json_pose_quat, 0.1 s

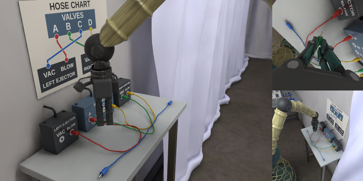R 693 -29 1006, 0 1 -100, 57 -82 -1, 12. Camera 305 540 1384, 40 -83 -38, -91 -42 -2
{"arm": {"position": [0.693, -0.029, 1.006], "rotation": [0.004, -0.954, -0.300, -0.002], "gripper": 0.012}}

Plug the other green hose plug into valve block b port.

{"arm": {"position": [0.700, -0.058, 0.997], "rotation": [0.000, -0.975, -0.224, -0.002], "gripper": 0.000}}
